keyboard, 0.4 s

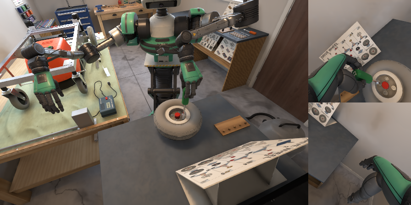R -448 409 470, 0 100 0, 39 0 -92, 95, tips 15 -8 124, 21 102 126, 4 102 125, -12 103 122, -27 100 104. L 111 418 492, -1 100 0, -24 0 97, 23, tips 14 -28 124, 23 -65 125, 6 -67 125, -10 -43 56, -22 -42 51. Base. Camera 690, -5 69 73, 100 7 0

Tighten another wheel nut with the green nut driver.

L> d1 q13 x15
